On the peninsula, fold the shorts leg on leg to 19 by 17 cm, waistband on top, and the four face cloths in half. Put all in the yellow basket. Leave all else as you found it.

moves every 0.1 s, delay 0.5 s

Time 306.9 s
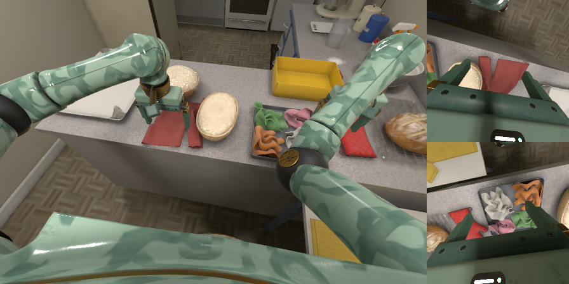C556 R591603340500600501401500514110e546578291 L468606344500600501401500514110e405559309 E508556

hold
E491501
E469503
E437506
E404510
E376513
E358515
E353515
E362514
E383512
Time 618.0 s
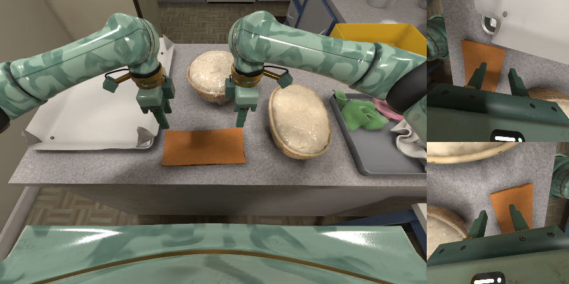C560 R522602333500600493502493400047e589551309 L470602331507600493498507600048e404556300 E500560

R501513500499500500500e498513498 L500513500499499500500
R501526502497499500500e495522496 L500526500497499501500
R501533502496499500500 L500533500496499501500
R500530502497499500500 L500530501497500501500
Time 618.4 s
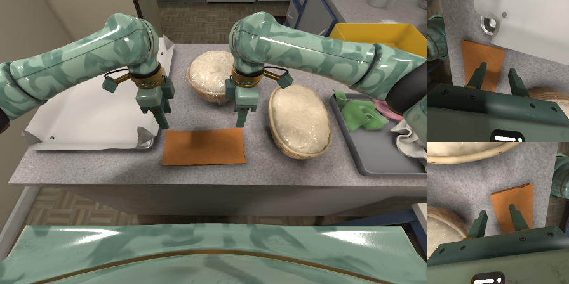C560 R522603333500600493502493400047e589552309 L470602332507600493498507600048e404557300 E500560

R500525500 L500525499
R500517500 L500517499
R500512500 L500513499
R500510499 L500510499
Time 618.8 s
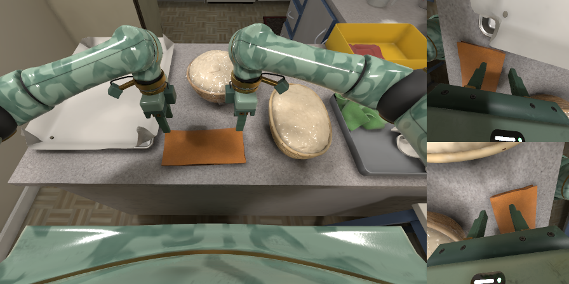C560 R522609333500599490503490401047e588556308 L470609332506599490497510599048e404560299 E500560

R500505499 L500505499
hold
hold
hold
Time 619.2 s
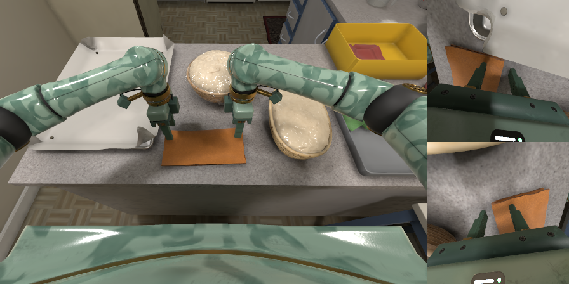C560 R522619334500599488504488401047e586563307 L470619332506599488497512599048e407566298 E500560

hold
hold
hold
L501499500
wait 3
R500501500 L500500499
L500501499
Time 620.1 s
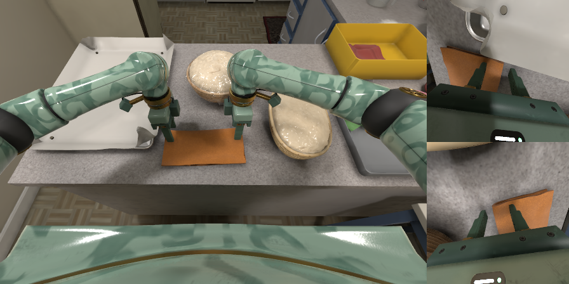C560 R522621334500599488504488401047e586564306 L470621332506599488497512599048e407567297 E500560

R500502499 L500502499
R500502499 L500503499
R500502499500500500496 L500502499500499500496
R500501499
R500501498499500500496 L500501498499500500496
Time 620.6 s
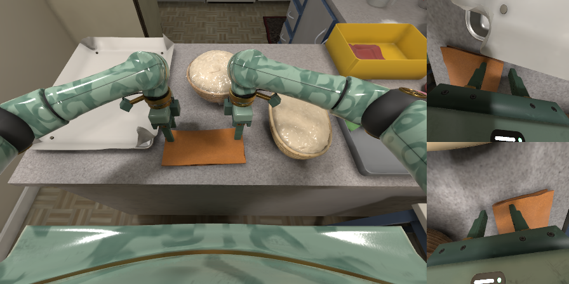C560 R522621334500599488504488401047e586564306 L470621332506599488497512599048e407567297 E500560

R500501497 L500501497
R500501497499500500496 L500501497499500500496
R500501496 L500501495
R501501496500500500496 L500501495499500500496
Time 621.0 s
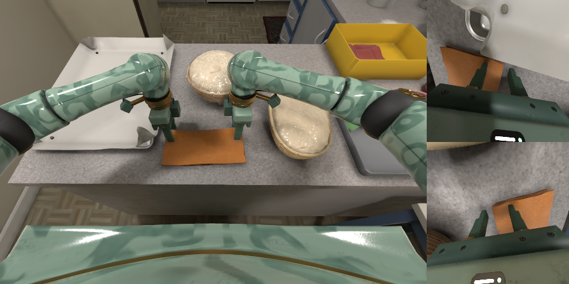C560 R522622334500599488504488401044e585565306 L470622332506599488496512599044e407568297 E500560

R501501495 L500501495
R500501495499500500496 L500501496499500500496
R500501495 L500501496
R500501496499500500496 L500502496499500500496
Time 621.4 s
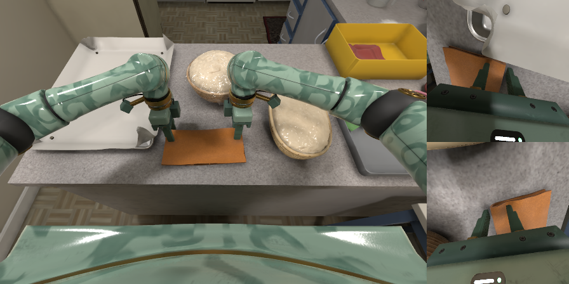C560 R522622333500599487504487401036e586565306 L470622331506599487496513599036e407567297 E500560

R500501496 L500501496
R500501497499500500496 L500501496500500500496
R501501497 L499502497500500500500
R501501498500500499496 L499502498499500500496
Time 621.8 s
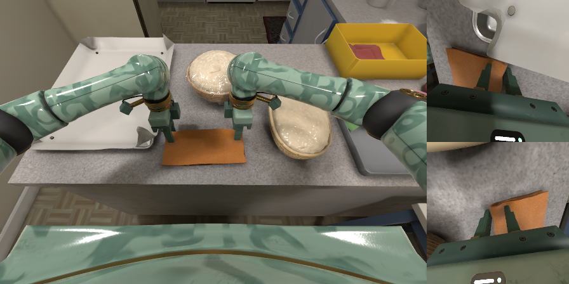C560 R522622331500599486504486401027e586565306 L470622329506599486496514599028e407567297 E500560

hold
R500502499500500500496 L500502499500500501496
hold
R500502499500500500496 L500502499500500500496
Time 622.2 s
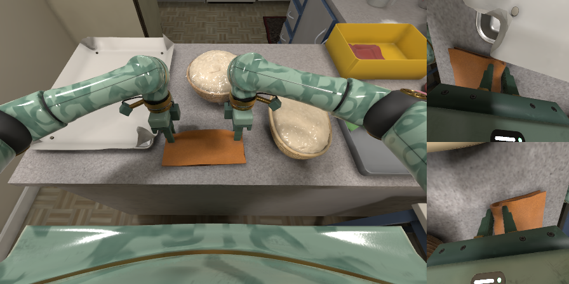C560 R522622330500599485504485401020e586565306 L470622328506599485496515599020e406567296 E500560

hold
hold
R500502499499500500495 L499502499500500500495
L499502499500500500495
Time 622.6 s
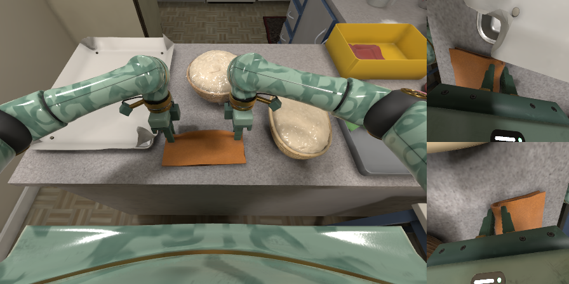C560 R522622330501599485504485401015e587565306 L470622328506599485496516599016e406567297 E500560

R500502499500500500500
hold
R500502499500500500496 L500502499500500500495
R500502499500500500504
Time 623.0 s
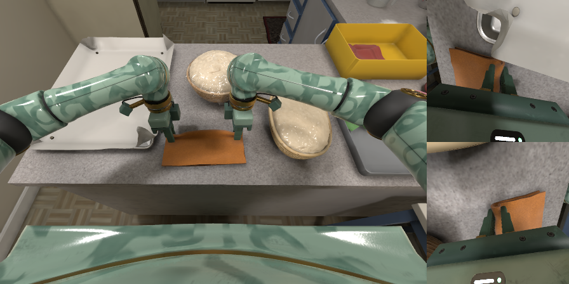C560 R522622330501599485504485401013e587565306 L470622328506599485496516599014e406567297 E500560

hold
hold
hold
R500497498502500500492 L499497499502500500492
R500492497503500500500 L499492498504500500500
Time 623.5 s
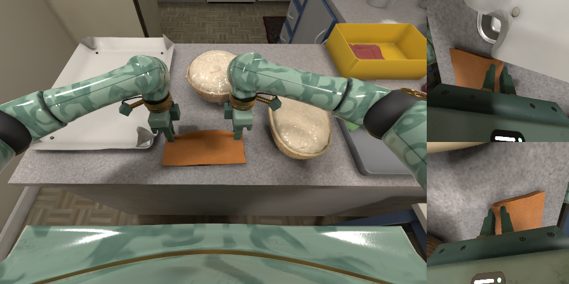C560 R522622330500599485504485401012e586564306 L470622328506599485496515599012e406567297 E500560

R500489497504500500500 L499489497504500500500
R500486498505500500500 L499486498504500500500
R500483498505500500500 L499484498505500500500
R500481496505500500500 L499481497505500501500
R500478497505500500500 L500478497506501501497
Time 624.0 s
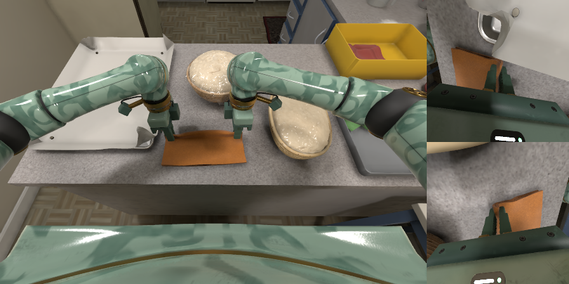C560 R522620330500599486504486401007e587564306 L470620328506599487496513599008e406567296 E500560

R500476498506500500500 L500476498507501500500
R500472498508500500500 L500473498507500500500
R500469498508500500500 L500469498507500500500
R500468498507500500500 L500468498507500500500
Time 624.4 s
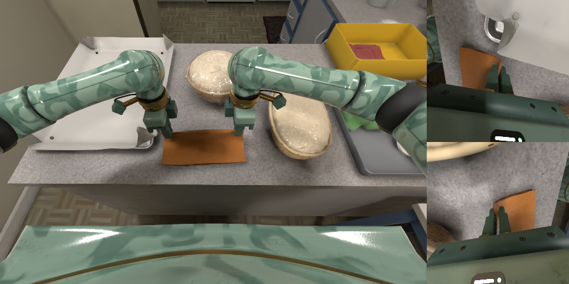C560 R522614328500600493504493400007e589561306 L470614326506600494496507600006e403564296 E500560

R500469498507500500500 L500469498508500501500
R500472498508500500500e503484502 L500472498508500501500
R500477499507499500500 L500476499507500500500
R500486499504500500500 L500486500504500500500
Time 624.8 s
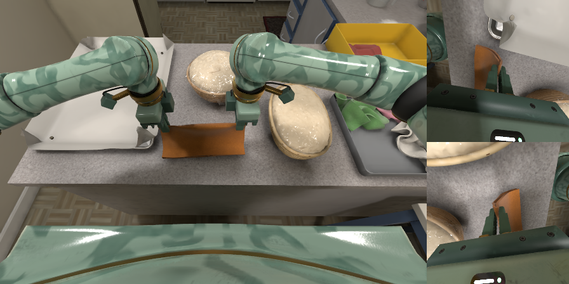C560 R522603328500600504503504400007e592554307 L470604326505600504496497600005e400558297 E500560

hold
R500500500500500500500
L500500499
hold
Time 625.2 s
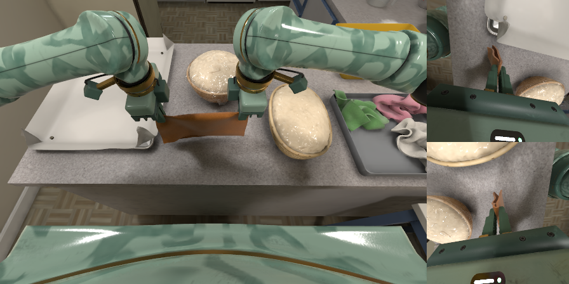C560 R522591327500599515503515401007e593545309 L470591325505599515497485599005e398550298 E500560

hold
hold
hold
hold
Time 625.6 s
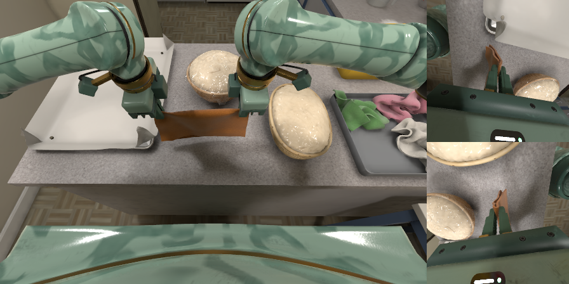C560 R522589327499599517504517402007e594543309 L470589325505598517497483598005e398547298 E500560

hold
hold
hold
hold
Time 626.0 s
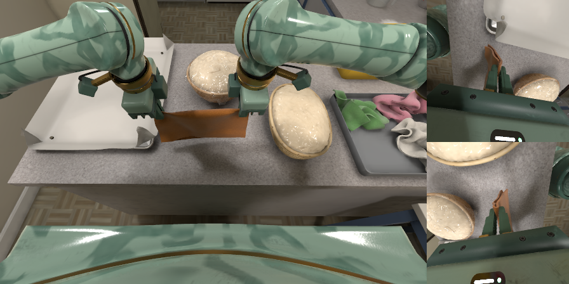C560 R522589327499599517504517402007e594543309 L470589325505598517497483599005e398547298 E500560

hold
hold
hold
hold
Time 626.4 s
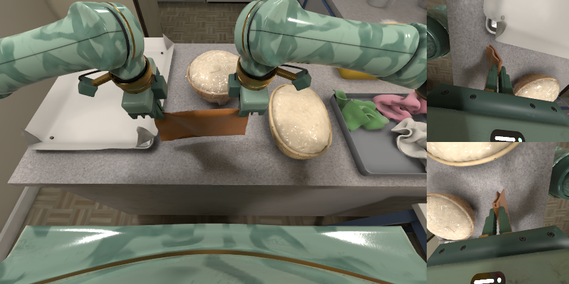C560 R522589327499599517504517402007e594543309 L470589325505598517497483599005e398547298 E500560

hold
hold
hold
hold
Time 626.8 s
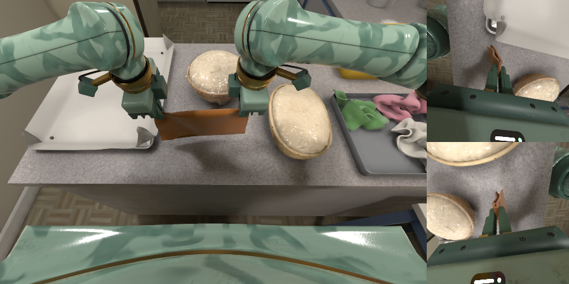C560 R522589327499599517504517402007e594543309 L470589325505598517497483599005e398547298 E500560

R503489504503500500500 L503489504503502500500e504498503
R507479509505500500500 L506479509506503501500
R508475511506500500500 L508475511507504501500
R508475510506500500500 L509475511506505501500
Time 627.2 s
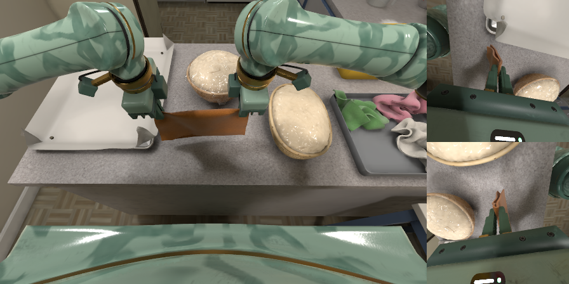C560 R522589327499599517504517402007e594543309 L470589325505598517497483599005e398547298 E500560

R508475510506500500500 L508476511506505501500
R508475511506500500500 L507475511506504500500
R508475511506500500500 L508475510507504500500
R508475511506500500500 L508475510507504501500
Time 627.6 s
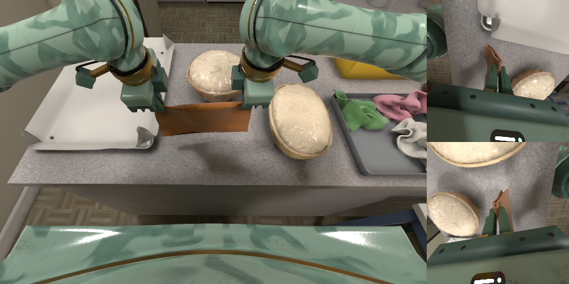C560 R524583330499598521504521402007e595540309 L471583327505597522499478598005e399546300 E500560

R508475511506500500500 L508475510506504501500
R508475511506500500500 L508475511506505501500e509491505
R507475511506499500500 L508475511507505500500
R507477510506500500500e505494497 L507477510506504500500
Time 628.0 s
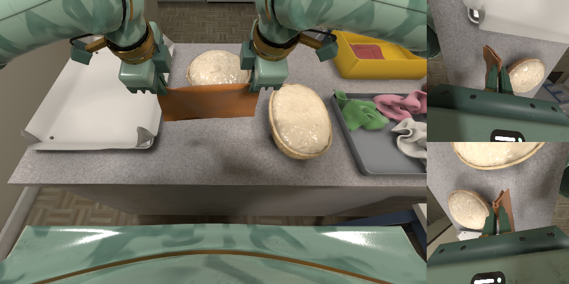C560 R527573334499595530504530405007e598534308 L475573332506595530506470595005e402540303 E500560

R505485506504500500500 L504485505504503500500
L502494502
L500499500501500500500
hold
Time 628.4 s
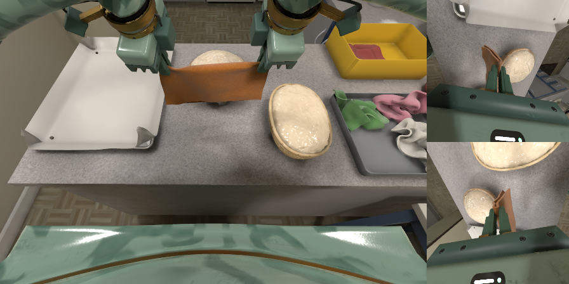C560 R530562339499593538504538407007e600528306 L478563337506592538513462592005e406534305 E500560

hold
hold
B500496499
B501489498
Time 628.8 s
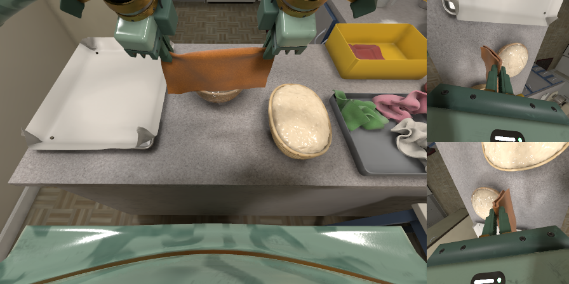C560 R532558341498591542504542409007e601527306 L480558339508591542515458589005e408532306 E500560

B503481497
L503499500500500501500 B504472496
B505464495
B505457493
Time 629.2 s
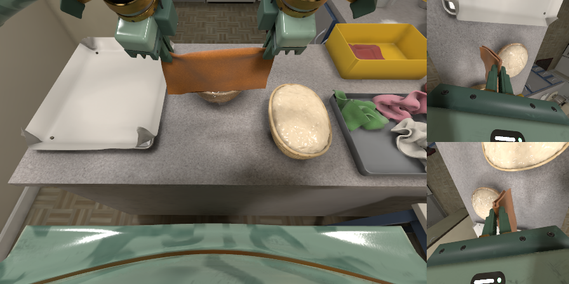C560 R532558341498591542504542409007e601527306 L480558339508591542515458589005e408532306 E500560

B506450492
B507444491
B507441491
B507437490
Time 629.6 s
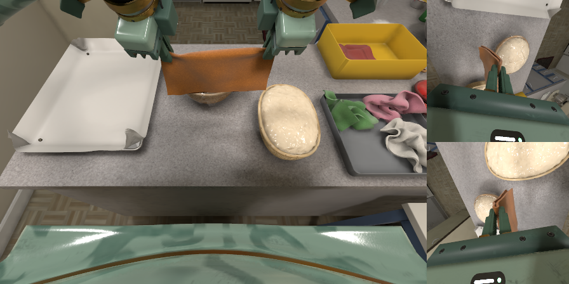C560 R532558341499591542504542409007e600527305 L480558339507591542515458589005e406532305 E500560

B508435490
B508435490
B508436490
B507439490
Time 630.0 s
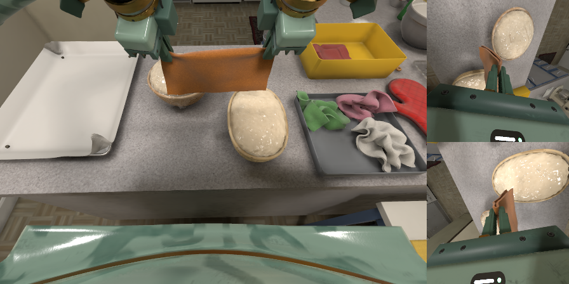C560 R532558341498591542504542409007e598527306 L480558339507591542515458589005e404532305 E500560

B507442491
B506445492
B506451492
B505457493
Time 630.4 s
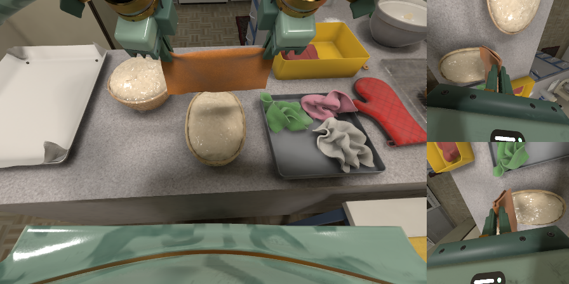C560 R532558341498591542504542409007e598527305 L479558339507591542515458589005e404532305 E500560

B505465494
B504473496
B502481497
B501490499
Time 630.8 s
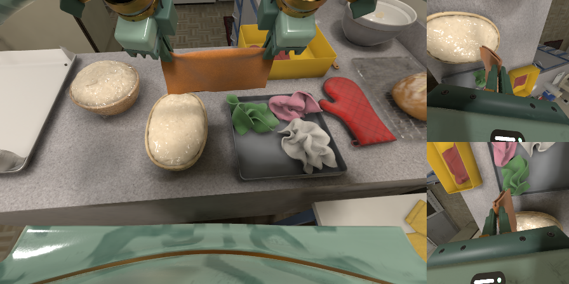C560 R532558341498591542504542409007e598527305 L479558339507591542515458589005e405532305 E500560

hold
hold
hold
hold
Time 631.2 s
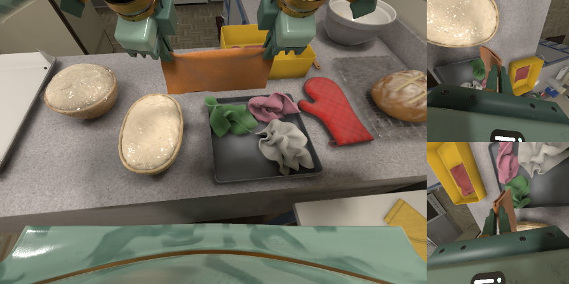C560 R532558341498591542504542409007e600527305 L479558339507591542515458589005e406532306 E500560

hold
hold
hold
hold
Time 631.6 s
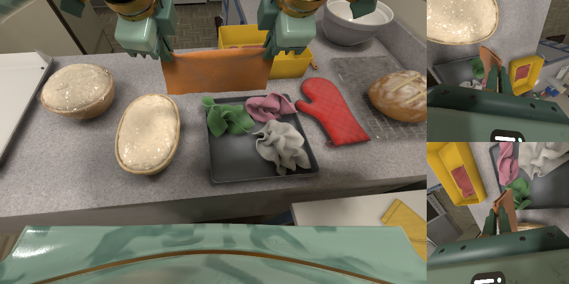C560 R532558341498591542504542409007e602527306 L480558339507591542515458589005e408532306 E500560

hold
hold
hold
hold
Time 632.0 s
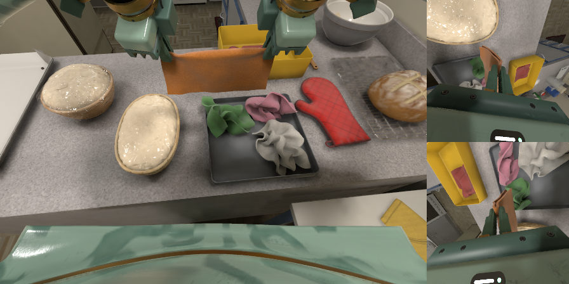C560 R532558341498591542504542409007e601527306 L480558339507591542515458589005e408532306 E500560

hold
hold
hold
hold
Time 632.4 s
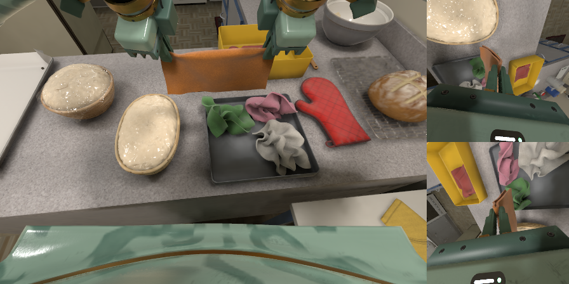C560 R532558341498591542504542409007e601527306 L479558339507591542515458589005e408532306 E500560

hold
R501500501 L501500501
R506500509503500500500 L506500509504501499500
R512501518507501500500 L512501518507502498500
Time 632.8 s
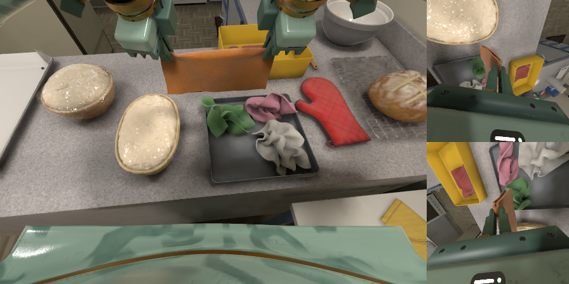C560 R532558341498591542504542409007e601527306 L480558339507591542515458589005e408532306 E500560

R517502525508501500500 L517502524509502498500
R519502528508501500500 L519502527510502498500
R520501531509500500500 L521501529510503498500
R522501532509500500500 L522501530510503497500
R523502533509501500500 L523501532510502497500e523523505
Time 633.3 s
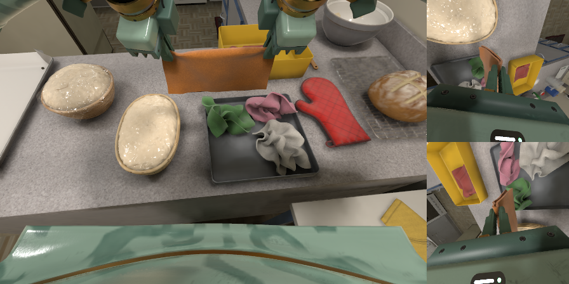C560 R533558343498590543504543410007e602528305 L480558341508590543515456588005e409533307 E500560

R524502535509501500500 L524502534511502498500
R525501537509500500500 L525502535511502498500
R525501536509500500500 L525502535511502497500
R524502536509501500500 L524502535510502497500
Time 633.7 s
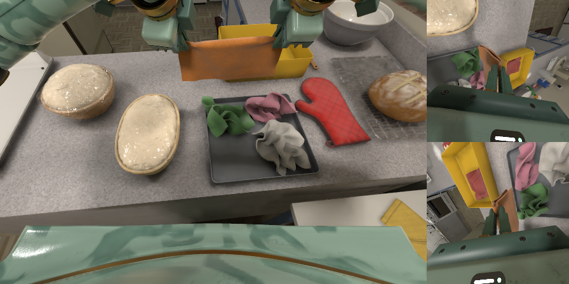C560 R540559355499585553503553415007e606535303 L488559352512584554517445582005e416540309 E500560

R523502536509501501500 L523502535510503497500
R521502536509500501500 L522502534511503497500
R520503535509500500500 L521502533511502497500
R518503534509501500500 L519503531511502497500
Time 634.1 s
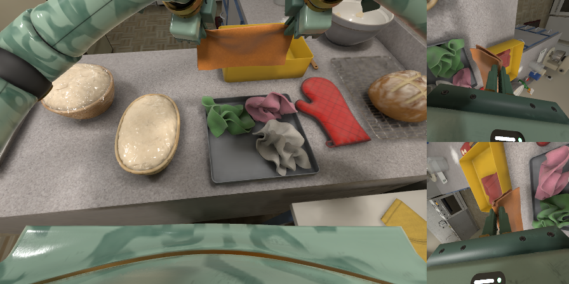C560 R550560370499578563502563422007e609542301 L498560366516576564517434574005e426547311 E500560

R516504532509501500500 L516503529510502497500
R513503530509500500497 L513504528510502498500
R510504527509500500500 L511504526510502498500
R508506526507500500500 L509506523508502498500
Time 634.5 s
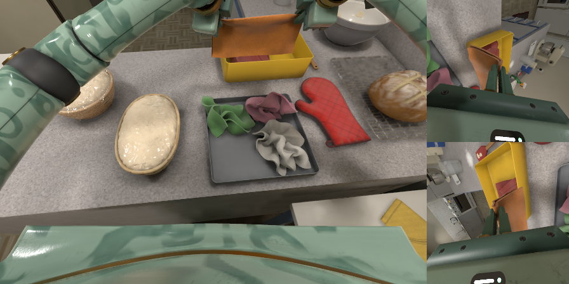C560 R559561385499570571501571430007e610547299 L507561381520566572517425564005e435551312 E500560

R506508525505500500500 L506509522507501498500
R504510524505500500500 L505512521506500498500
R504513523505500500500 L504514521505500498500
R503515522504500500500 L504515520505500498500
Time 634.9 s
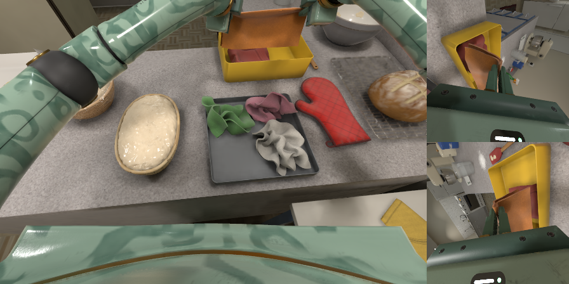C560 R566563399499562579501579438005e608550300 L514563394524555580516416553005e442552312 E500560

R502516522504500500500 L504516519505500498500
R502516521504500500500 L503516518505500498500
R502516519504500500500 L503515517505500498500
R502514516504500500500 L502513514505500498500
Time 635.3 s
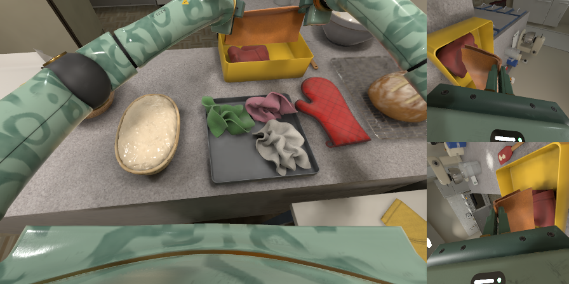C560 R569567410499555583501583445005e604552302 L517567404526546585515411544005e448553312 E500560

R501511514504500500500 L502510512505500499500
R500505508 L501506507
R500500503
hold
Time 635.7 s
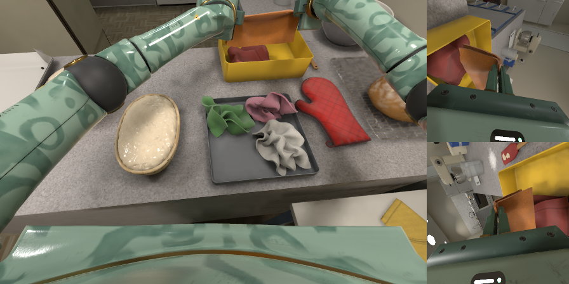C560 R571574420499551586501586449005e597554305 L519574413528540587512408538005e455553311 E500560

hold
hold
hold
L500499500501500499500
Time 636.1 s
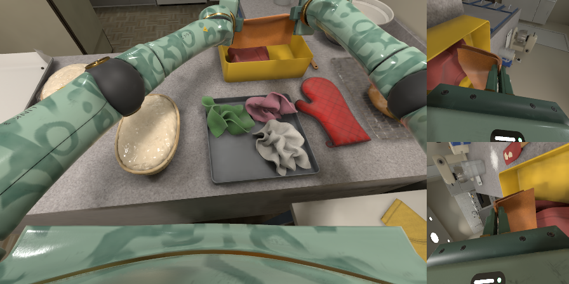C560 R571579426499547588501588453005e592555307 L520578418528535589511406533005e463553309 E500560

hold
hold
hold
hold
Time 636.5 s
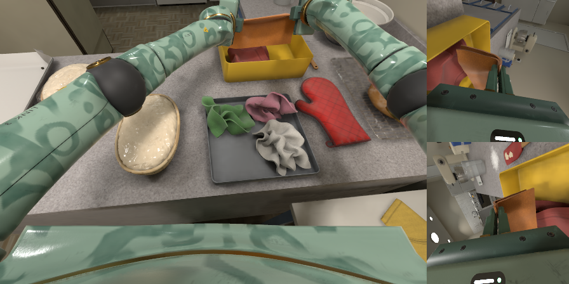C560 R572578426499547588501588453005e591555307 L520578418528535589511406533005e463553310 E500560

hold
hold
hold
hold
